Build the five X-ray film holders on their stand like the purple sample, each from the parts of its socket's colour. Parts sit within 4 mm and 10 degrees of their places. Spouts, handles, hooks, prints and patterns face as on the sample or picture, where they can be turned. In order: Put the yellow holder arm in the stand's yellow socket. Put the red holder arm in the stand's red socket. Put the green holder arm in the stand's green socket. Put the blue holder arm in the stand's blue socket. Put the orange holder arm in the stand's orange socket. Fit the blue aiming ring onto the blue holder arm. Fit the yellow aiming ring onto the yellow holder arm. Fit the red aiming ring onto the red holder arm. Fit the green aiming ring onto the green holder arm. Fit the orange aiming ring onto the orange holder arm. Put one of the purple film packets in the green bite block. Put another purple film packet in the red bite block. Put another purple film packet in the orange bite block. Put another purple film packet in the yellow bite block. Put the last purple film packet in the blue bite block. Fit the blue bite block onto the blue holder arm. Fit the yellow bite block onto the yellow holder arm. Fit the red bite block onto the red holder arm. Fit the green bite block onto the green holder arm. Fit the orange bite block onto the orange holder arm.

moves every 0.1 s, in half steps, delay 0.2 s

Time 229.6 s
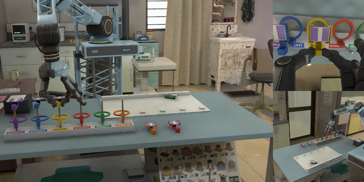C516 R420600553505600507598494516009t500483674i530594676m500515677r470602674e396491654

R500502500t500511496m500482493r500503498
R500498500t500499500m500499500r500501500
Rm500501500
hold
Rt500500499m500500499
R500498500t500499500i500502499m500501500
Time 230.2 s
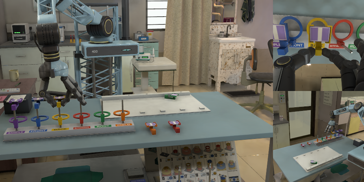C516 R420599553505600507598494516013t500480675i530594676m500517678r470601674e396491654

R500490500t500494500i500507497m500506500r500505497
R500478500t500492501i500515492m500508500r500513491
R506464501i500522488m500506500r500515489
R520456502t500497501i500517489r500510493
R558458502i500513490r500511491
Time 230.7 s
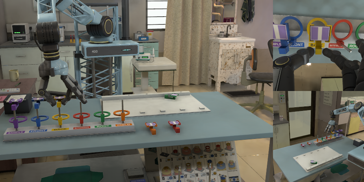C516 R420597552504600507598495516022t500476675i530601673m500522677r470606671e396490655

R597468500i500507494m500500501r500509493
R623486501498500500500i500506495e550486487
R631502502e554494484
R632512504496500502500i500505496r500502498e560498482
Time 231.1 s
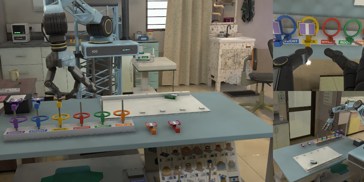C516 R431589553505600506598494516028t500473676i530616664m500525678r470620661e402485655

R635516503496500502500i500505496
R635520502496500500500i500505496r500501499
R631524502496500500500
R631528502
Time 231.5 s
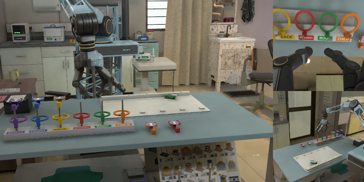C516 R462592553503600504599496516028t500473676i530623659m500525678r470624658e418485650

R631532502496498500500
R629534502e575530480
R629534502496500500500e579536480
R629536502e585542481
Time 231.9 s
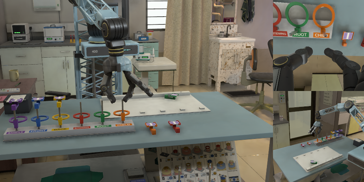C516 R486597553503600502599496517028t500473676i530624657m500525678r470624657e431488647

R628540504e588546485
R624542503498500500500e590554486
R623546501
R617548501
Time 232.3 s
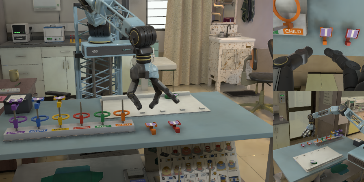C516 R512604554503600501599497517028t500473676i530625657m500525678r470624657e449497643

R604550501
R574546502
R544538501
R518520500
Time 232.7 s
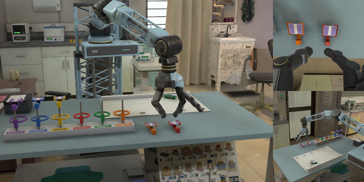C516 R539616554503600501599497517028t500473676i530625657m500525678r470624657e472514642

hold
hold
hold
R500516500
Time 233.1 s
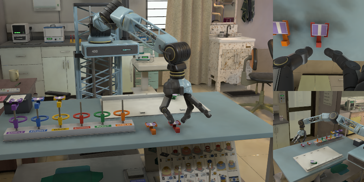C516 R543619554503600500599497517028t500473676i530625657m500525678r470624657e474516642

R502532502500498500500
R502544502
R502542500
R500532500
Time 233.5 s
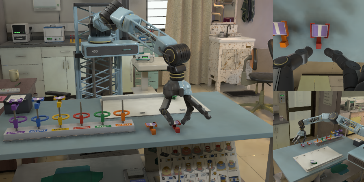C516 R543622554503600500598497517028t500473676i530625657m500525678r470624657e474518642

R498524500
R498510500500500500500
hold
hold
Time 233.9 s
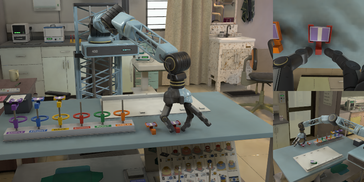C516 R543629554503600500598497518027t500474676i530625657m500525678r470624657e475522641

R500506500t500502501m500496500
R502506500t500506501m500494500
Rt500509501
Rt500505500m500494500
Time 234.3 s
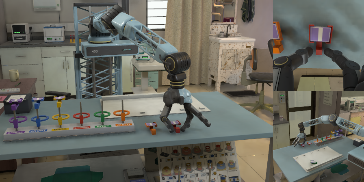C516 R543629554503600500598497518023t500475676i530625657m500522678r470624657e476523641

Rt500506500m500494500
Rt500504499i500499501m500494498r500499501
R502498502t500512496i500496504m500484493r500495504
R500488502t500518492i500493506m500474487r500493506
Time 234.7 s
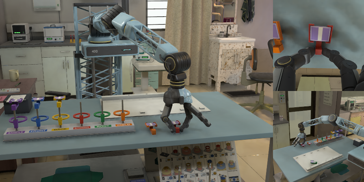C516 R543629554502600500598498518013t500480676i530625657m500517679r470624657e476523641

R498470500i500492507m500476488r500493506
R492450499t500516493i500490508m500477489r500492506
R480428500t500515494i500493505m500477490r500492506e470450501
R464414502i500494504r500492506e456436499
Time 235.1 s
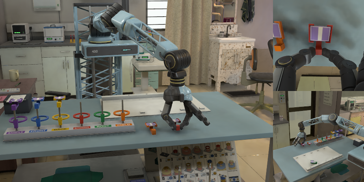C516 R543625554503600500598497518010t500482675i530616664m500516678r470618663e475520642

R439406501i500496503r500492505
R421410502i500495503r500492505
R405422502
R395434503t500514494i500498501m500478490r500493504
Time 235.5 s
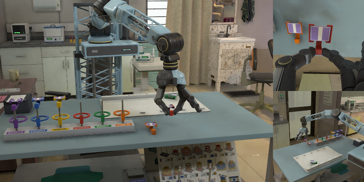C516 R534608554503600500598497518010t500483675i530610669m500516678r470608670e466507642

R389446502i500497502
R385454502e414452515
R383464501e414460515
R379470503i500499500m500477490r500498501e416464517
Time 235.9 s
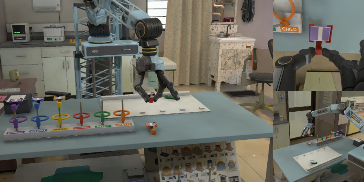C516 R512595555503600500598497518010t500482675i530605672m500516678r470601674e449491645

R379476503
R379482503504500500500
R377486501i500497501r500498500
R377492501i500495502
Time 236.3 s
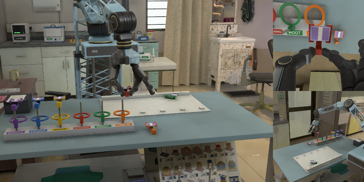C516 R487589556503600500598497518010t500482675i530603673m500516678r470599675e431482649

R377498503502502502500r500498501e429490521
R379504503i500495502r500498501
R385514502
R397518501
